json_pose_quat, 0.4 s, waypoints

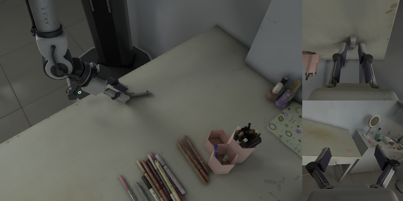R 564 -303 341, 91 41 -7, 40 -81 43, 96. L 493 247 21, -20 61 -76, -95 -32 0, 27. Camera 894 414 607, -55 -11 -83, -16 99 -3
{"right": {"position": [0.564, -0.303, 0.341], "rotation": [0.007, 0.662, 0.311, 0.681], "gripper": 0.096}, "left": {"position": [0.493, 0.247, 0.021], "rotation": [0.202, -0.762, 0.549, 0.279], "gripper": 0.027}}

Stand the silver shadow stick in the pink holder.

{"right": {"rotation": [0.008, 0.662, 0.312, 0.682]}, "left": {"position": [0.493, 0.247, 0.020], "gripper": 0.000}}
